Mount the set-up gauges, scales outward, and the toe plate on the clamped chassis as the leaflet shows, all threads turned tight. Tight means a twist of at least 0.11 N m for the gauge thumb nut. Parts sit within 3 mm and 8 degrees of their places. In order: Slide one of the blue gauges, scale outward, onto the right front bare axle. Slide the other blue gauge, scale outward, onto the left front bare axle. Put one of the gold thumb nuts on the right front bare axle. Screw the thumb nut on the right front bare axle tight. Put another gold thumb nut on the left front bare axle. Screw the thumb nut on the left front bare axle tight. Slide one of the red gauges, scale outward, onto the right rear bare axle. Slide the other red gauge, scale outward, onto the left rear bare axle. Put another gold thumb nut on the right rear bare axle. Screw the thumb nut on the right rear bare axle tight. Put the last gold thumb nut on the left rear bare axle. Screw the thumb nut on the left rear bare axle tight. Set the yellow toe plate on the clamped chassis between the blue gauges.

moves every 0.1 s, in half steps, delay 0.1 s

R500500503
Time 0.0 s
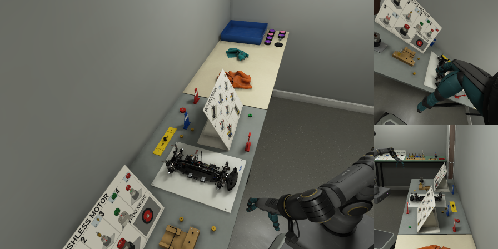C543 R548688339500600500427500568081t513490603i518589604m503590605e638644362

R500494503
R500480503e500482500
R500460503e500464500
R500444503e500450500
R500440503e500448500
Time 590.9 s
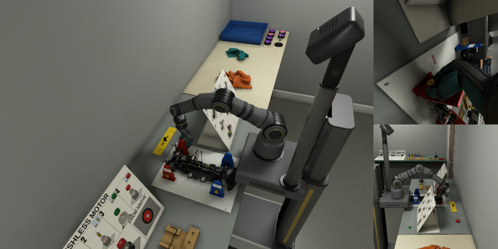C543 R480754476450583474584540464008t513525603i513554604m505537561e532659457

R509502500520500543500t500501500i500498500m500500501
R504500503505500506500t501512497i502488496m500500498
R499498503488500470500t502521493i503479492m500500497
R494496505475500437500t502521492i503480492
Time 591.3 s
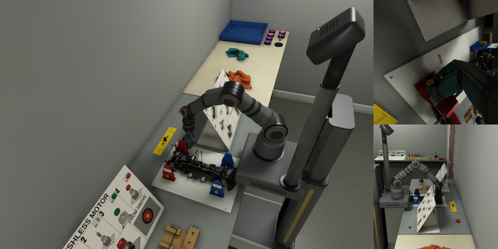C543 R480754476441578478579551466006t513526604i513551604m505537560e535654455

R490496507467500421500m500500497
R490498507468500422500
R490502507474500435500t502517494i503484494
R496504502486500465500t501508498i501492498
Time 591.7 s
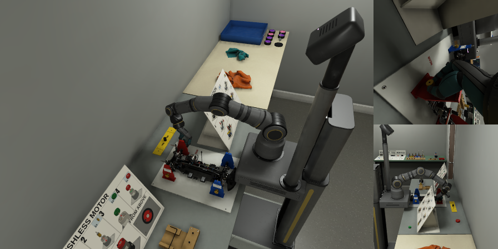C543 R480753476475590464592510461004t512527603i513551604m505537558e526670462

R503504501497500495500t501499500i500499500m500500501
R506504499510500526500t501499500i500500499
R510502498520500548500t500499500i500501500
R512502497526500565500t500499500i500501500m500500501
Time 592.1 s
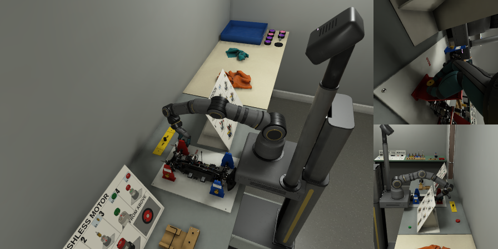C543 R480754476472590465591514462008t512524604i513553605m505537558e526672462

R512502497530500572500i500501500m500500504
R512502497528500564500t501509498i501492498m500500502
R510502498524500551500t502517495i502484495m500500499
R504502500509500518500t502521493i503480492m500500497
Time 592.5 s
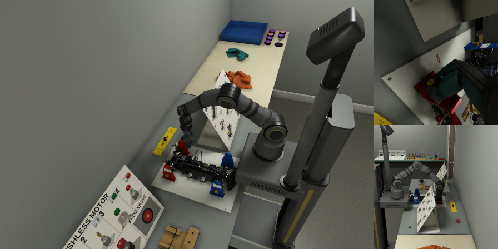C543 R480754476438576479578554467006t513526604i513552605m505537560e536653456

R502498504493500481500
R496496506477500447500t502521492i503481492m500500497
R492496506469502424500
R490500507468502418500m500500497
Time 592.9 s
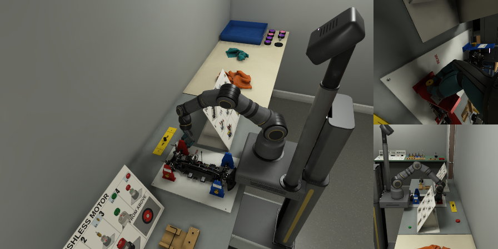C543 R480754476456585471587533463005t512527604i513551604m505537557e530661459

R489502505473500429500
R493504503480500454500t502512497i502490497m500500499
R499504503493500486500t500501500i500499500m500500501
R504504500506500517500t500499500i500500499
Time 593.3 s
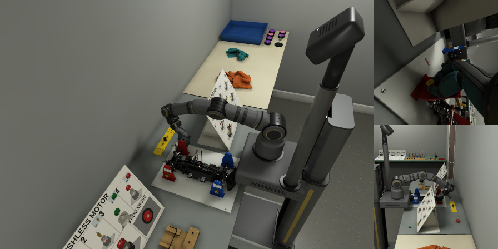C543 R479754476484590460592499461006t512526604i513552605m506537555e524681466

R510502498518500542500t500499500i500501500
R512502497526500559500t500498500i500501500m500500501
R514502496529500570500t501498500i500501500
R512504497530500568500t502507499i501495499m500500506
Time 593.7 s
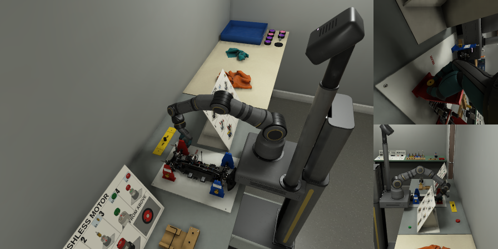C543 R480754476456585472587533463010t512524604i513555605m506537557e530662459

R511504499525500557500t502516496i502487496m500500503
R507502501514500529500t503523492i504480492m500500499
R504498503498500490500
R498498505483500455500
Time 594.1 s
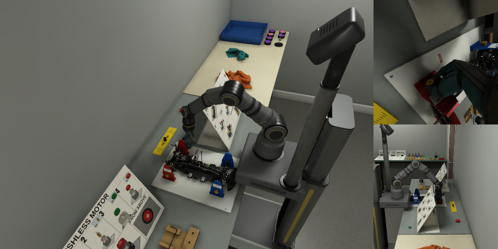C543 R480754475438575479577555467005t513527604i518552605m506537558e537652456

R493498508471500430500i498481492m500500497
R492498511468500418500
R491500509471500425500m500500497
R493502503478500444500t503515495i503487496m500500499
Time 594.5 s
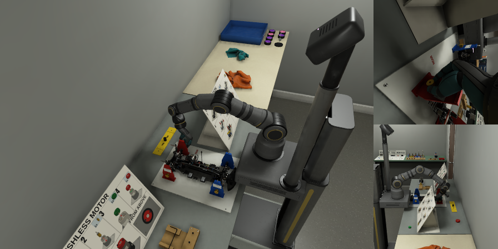C543 R480754476469589466591517462005t512527604i513552604m506537555e528666461

R498502501491500476500t502504499i502496499m500500501
R504502500503500505500t501499500i501500500
R510502498514502535500t501498500i500501500
R512502497523502553500i500501500e534380446
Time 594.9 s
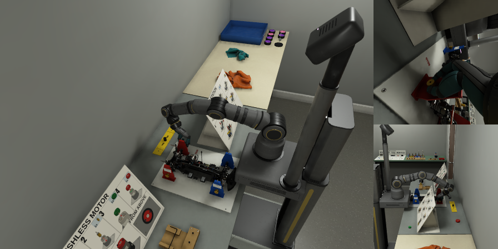C543 R479754476480590462592504462007t512525604i514554605m506537555e525679466

R514502496529500566500t500498500i500502500
R513502498531500570500t500504499i499498499m500500507
R513504498526500561500t501513497i500489497m500500505
R509504500519500540500t502521493i502481493m500501500
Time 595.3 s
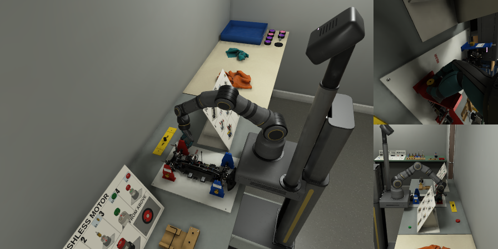C543 R480754476445580476582546465007t512526604i514554605m506536559e532658457

R505500502503500501500t502521492i503481492m500500497
R500498504486500467500t502521492i503482493
R494496507472500436500m500500497
R492496506467500421500
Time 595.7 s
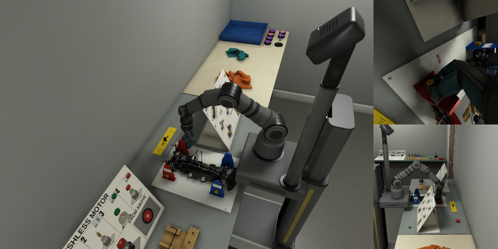C543 R480754476450583474584540464005t512527604i513552604m506537557e532658457

R492498506470500421500t503521492m500500497
R491500504475500437500t503518493i503485494m500500498
R497502504486500467500t501508498i501493498m499500500
R503502501499500498500t500499500i500501500m500500502
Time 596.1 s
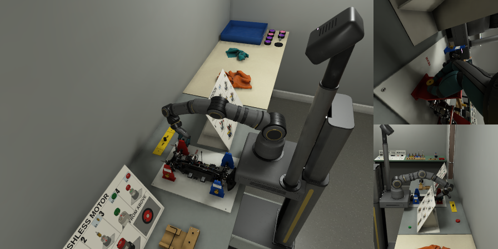C543 R479754476485591460592499461005t512527604i513552604m506537554e524681466

R508502498512500530500
R512502497519500551500t500498500i500501500
R512500497526500565500t500498500i500502500
R512502497530500572500t501502500m499500506
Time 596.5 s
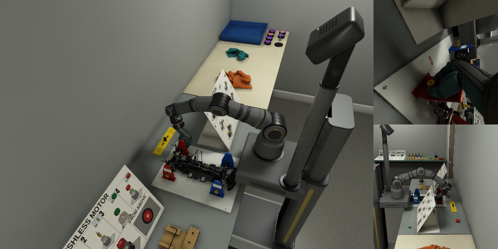C543 R480754476462587469589526463009t512524604i513554605m506537556e529665460

R512502497528500564500t502511497i501492498m499500505
R511504499523500549500t503519494i503483495m500500501
R505500502508502512500t503522492i503480493m500500497
R502498504491502476500i503482493
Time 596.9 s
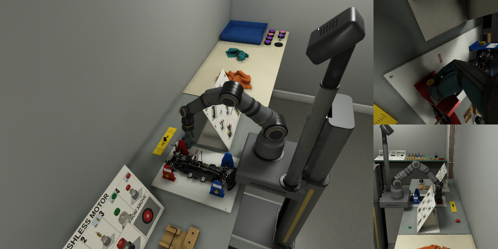C543 R480754476436574480576557468005t513527604i514552604m505536559e536653456

R496496506475500443500t503522492m500500497
R493496508469500424500
R491498509467500421500m500500497
R490502507472500431500
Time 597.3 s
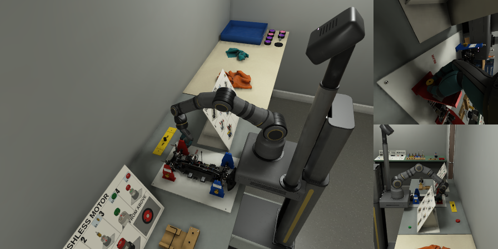C543 R479754476463587469589524462004t513527604i515552605m505536556e530662459

R494502505481500451500
R499502503490500474500t503520492i501481492m500501498
hold
R503502501
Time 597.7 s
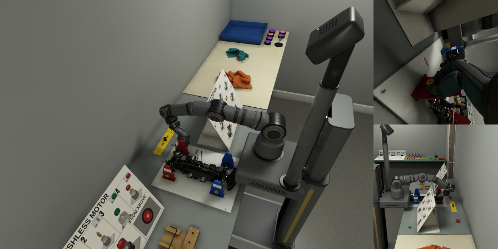C543 R479754476488590459592495461005t512528604i513552604m505537553e524685468

hold
hold
R504502500504500509500t502511497i502490497
R507502501509500520500t500499500i500499500
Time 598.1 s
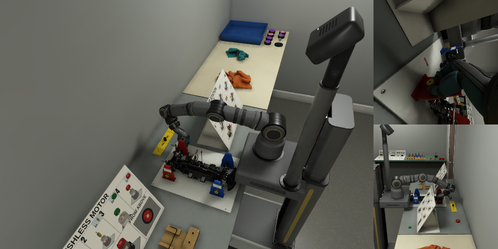C543 R479754476487590459592495461005t512528604i513552604m505537553e524685468

R511502499516500539500i500501500
R513502498523500553500t500499500i500501500
R514502496527500567500t500499500i500502500
R514502496529500570500t501504499i500498500m500499510e561382451
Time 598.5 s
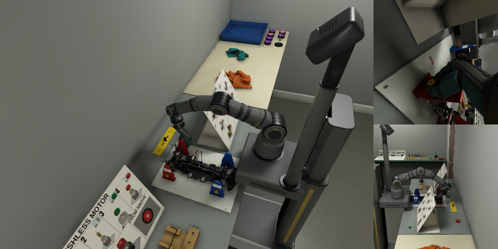C543 R479754476465588468590522462009t512525604i513555605m505537553e527670462

R512502497526500561500t502513496i501490497m500499508
R509502500520500543500t503521493i503482494m500500503
R505500502505500506500t502517494i502485495m500500497
R503498505488500470500t502519493i503484494
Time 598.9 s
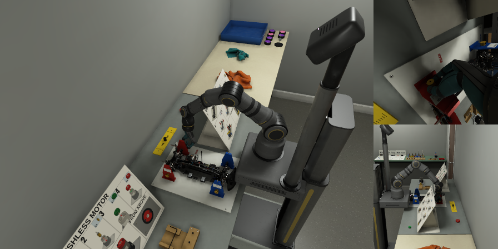C543 R480754476436574480576556468005t512527604i513552604m505536558e537652455

R496496506475500437500t502520493i503483494m500500497
R493496508467500421500t503522492i503482493
R492498506470500421500m500500498
R492502506474500435500t503519492i503483493
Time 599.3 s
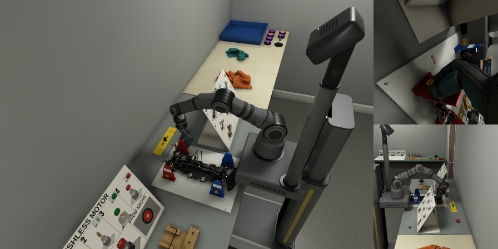C543 R479754476470589466591516462004t512528604i513552605m505536555e527670462

R497502504t501509497i501492497
R503502501497502495500t500499500i501500500m500500501
R508502498510502526500t500499500i500501500
R512502497520500548500t501498500i500501500
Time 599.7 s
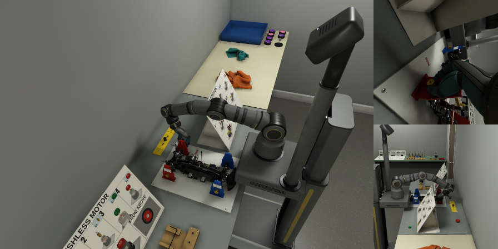C543 R479754476479590462592505461007t511526604i513554605m505536555e525677465

R514502496527500562500t501498500i500502500
R514502496531500570500t502501500m500500505
R513502498528500564500t502510498i501492498m500500506
R509502500522500551500t502519494i502483495m500501502
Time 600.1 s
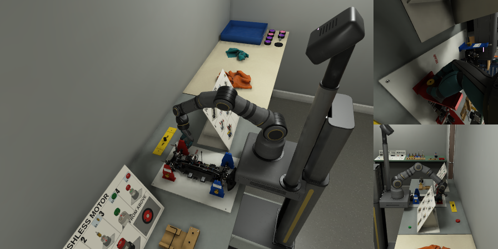C543 R480754476444579477581547465007t513526604i513554605m506536559e534655457

R505502502509500518500t502523491i503480492m500500498
R502498504493500481500i503481493
R496496506479500446500m500500497
R493496508469500424500t503521492
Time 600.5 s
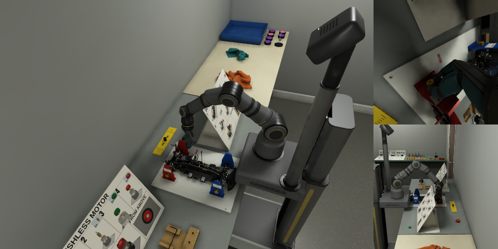C543 R480754476446581476582545465004t512528604i513552605m506536557e534656457

R492498506466500419500m500500497
R492500506471500430500
R495502504482500453500t502512496i502489496m500500499
R501502502496500486500t500501500i500499500m500500501
